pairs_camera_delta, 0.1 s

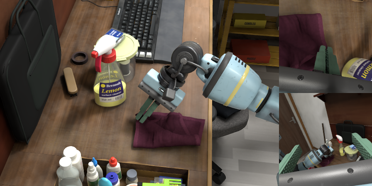R 367 -512 986, -78 49 -38, -62 -54 56, 110. L 6 63 1082, -54 73 43, -80 -60 3, 3. Camera 852, 0 -70 -71

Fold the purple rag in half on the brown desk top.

L: position x=+2 y=-4 z=+6 rotation rx=+0.0 ry=+0.1 rz=+0.0 grip=+3
